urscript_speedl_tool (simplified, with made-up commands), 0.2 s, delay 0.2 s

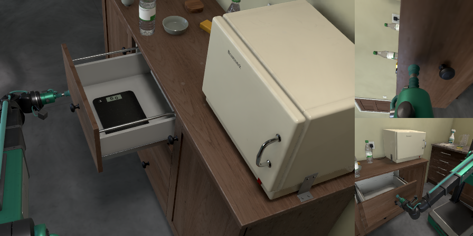R -306 1058 1086, 92 0 39, 15 92 -37, 40. Camera 1794, 5 73 68, 100 -7 0

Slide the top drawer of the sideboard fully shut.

speedl(in_tool([0.001, 0.001, 0.048, 0.00, 0.00, 0.00]), a=5)
rq_move(0)
